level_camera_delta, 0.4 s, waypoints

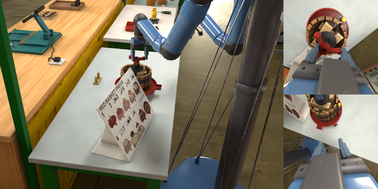R 236 723 1743, -51 84 -20, -37 0 93, 51. L 10 763 1636, 0 100 0, 93 0 36, 71. Base. Camera 1761, 2 53 85, 100 -3 0

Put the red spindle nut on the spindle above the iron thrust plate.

R500500500 L500502498500510500490 B500500500
